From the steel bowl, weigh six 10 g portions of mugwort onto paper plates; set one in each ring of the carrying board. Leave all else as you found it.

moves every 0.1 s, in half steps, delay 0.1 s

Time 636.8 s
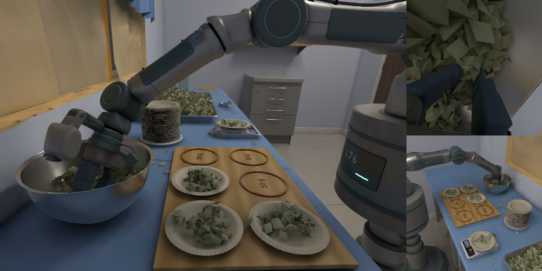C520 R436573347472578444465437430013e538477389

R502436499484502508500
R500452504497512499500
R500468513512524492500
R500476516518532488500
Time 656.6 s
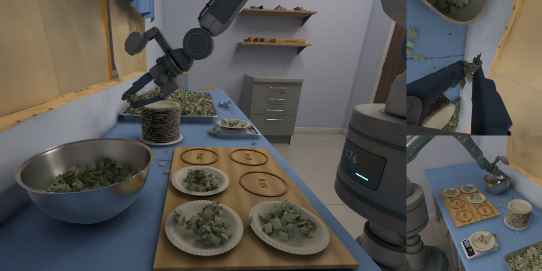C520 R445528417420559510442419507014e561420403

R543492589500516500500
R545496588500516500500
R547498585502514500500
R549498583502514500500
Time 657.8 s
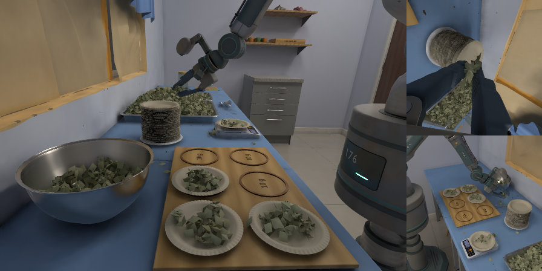C520 R475527467426559533447419524014e574413423

R569498571500516500500
R570498567502516499500
R574502565502516499500
R575506561500516500500
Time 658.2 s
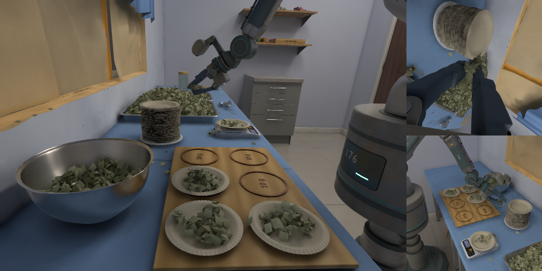C520 R488527482430559541449419530014e579411428

R576518559500516500500
R575524556500516500500
R575536553502516499500
R574540550502516499500
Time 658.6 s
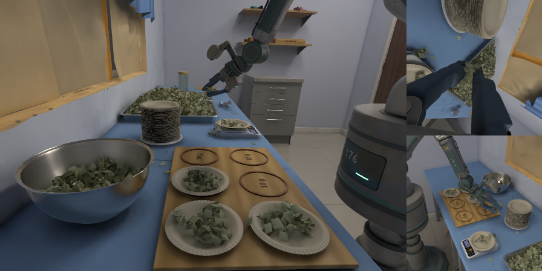C520 R503532494435559548453419535014e583411435

R573546545502514499500
R572546542500514500500
R575548539500514500500
R574548538500516500500
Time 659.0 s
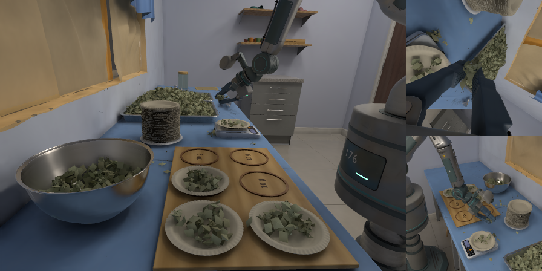C520 R517541503440559554456419540014e584415443

R574550535500514500500
R570550532500514500500
R560556525501512499500
R544556517500508497500
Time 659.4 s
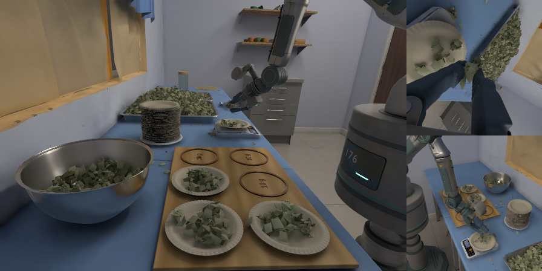C520 R531552510445559559461419544014e585422452

R524542506488504489500
R513522498477502480504
R507506492471502475500
R505502491470500474518
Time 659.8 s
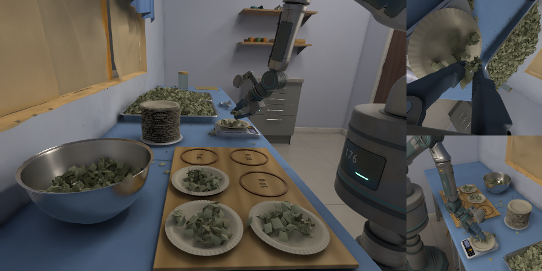C520 R536560512452569554455428552014e585425456

R501496498468500473500
R495492509468500473518
R486492517470500474500
R483496520471500475510
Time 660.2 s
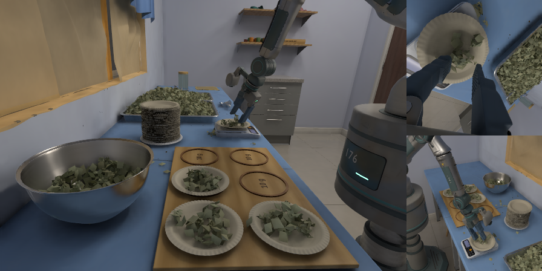C520 R535560513467586538443450565050e587421454

R488496514480500483500
hold
hold
hold
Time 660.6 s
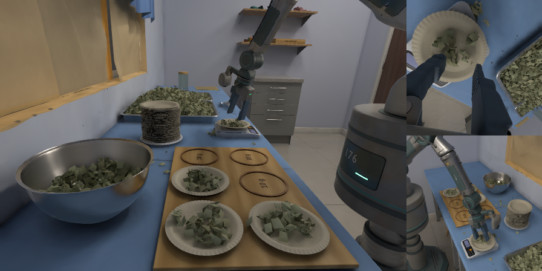C520 R533560515476593528439463570056e586423455

hold
hold
hold
R503498497
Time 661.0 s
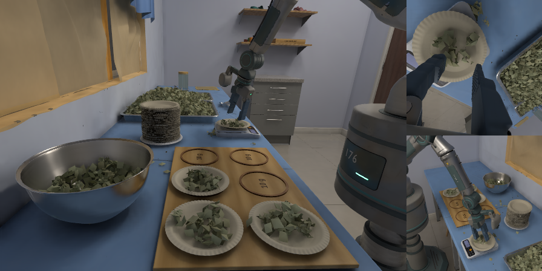C520 R533560515476593528439463570056e586423455

R502498494
hold
hold
R501496498
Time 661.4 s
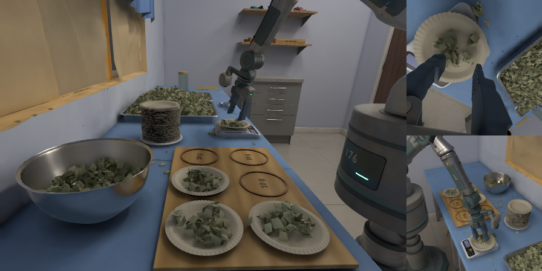C520 R533560515476593528439463570056e586423455

hold
hold
R506474481500498500503
R510456461500496500506
R517462435500494500500
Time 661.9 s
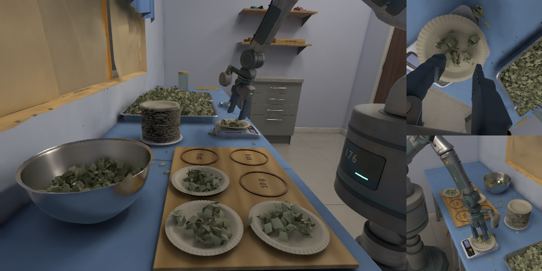C520 R533557513475593528438463570056e587422454

R525488418498492499508
R528504409497492497500
R529506407497492497505
R530506407497492497500
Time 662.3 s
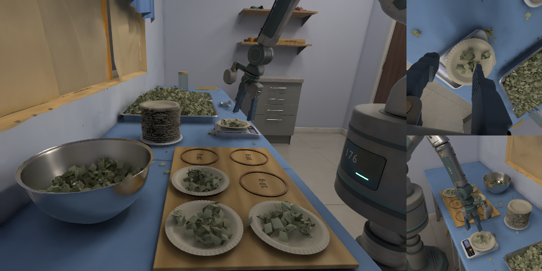C520 R538555497475593526435464567071e589414446

R532504413497492497500
R523502444
R509500475
hold
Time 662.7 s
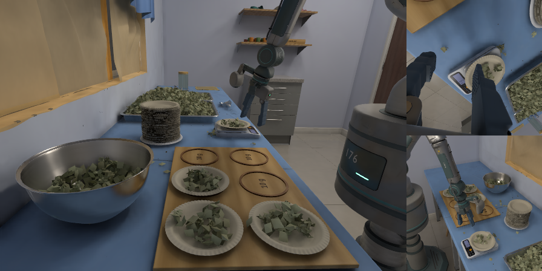C520 R543556483475594524431465564072e589410441

hold
hold
R458490482500490500500
R416486467500482500500
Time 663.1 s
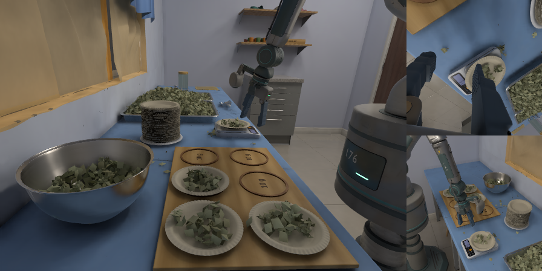C520 R542556483475594523431466564072e589410441

R392482453500478500500
R397484449500478500503
R397482443500478503500
R399482440500480503500
